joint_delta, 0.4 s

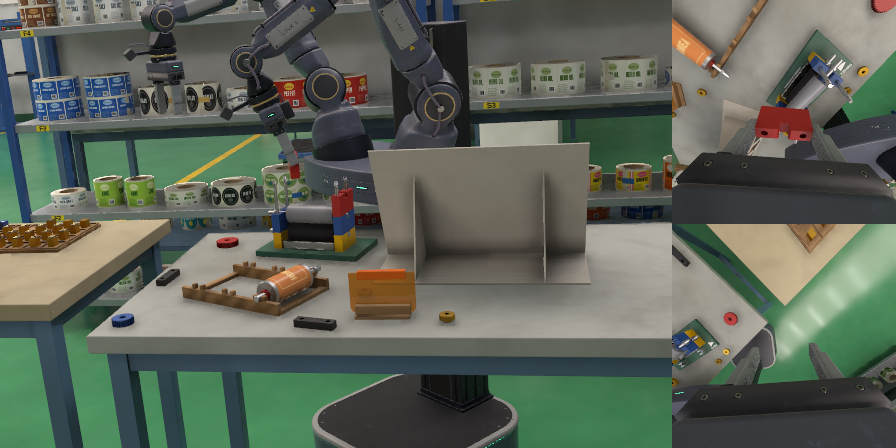R joints 33 13 24 90 -26 76 -4, 428 -375 322, 0 0 -100, 0 -100 0, 70. L joints -34 38 -11 95 -14 77 0, 392 85 237, -29 19 -94, -54 -84 -1, 75. Torso joints 596. Base. Camera 1451 1573 565, -60 -76 -26, -77 63 -8

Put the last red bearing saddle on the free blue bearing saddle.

R500499500499501502499500 L410573563457464504418490 T499 B500500500
